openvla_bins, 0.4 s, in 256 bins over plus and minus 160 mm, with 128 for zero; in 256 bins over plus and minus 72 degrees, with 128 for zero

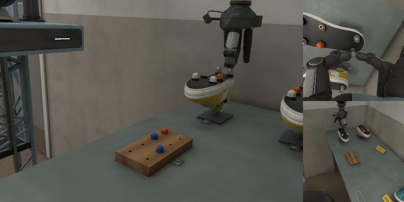R 244 -105 782, -5 95 30, 43 -25 87, 10, tips 0 -18 158, 30 125 157, 0 16 160, -30 125 157. Camera 1083, 6 -95 -30

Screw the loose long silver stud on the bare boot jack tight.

127 128 128 132 57 106 18 128 128 128 128 128 128 128 128 128 128 128 128
